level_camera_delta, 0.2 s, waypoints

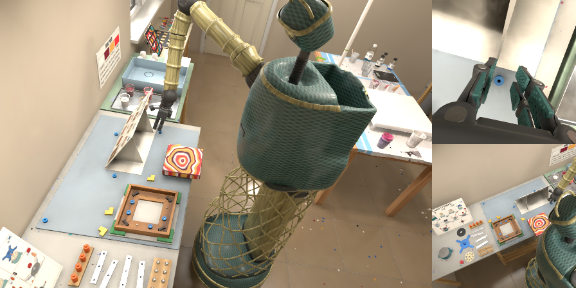R -153 1204 1381, -23 97 2, 8 0 100, 35. Base. Camera 2067, 11 68 72, 99 -16 0

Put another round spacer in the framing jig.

R500528497 B500500500
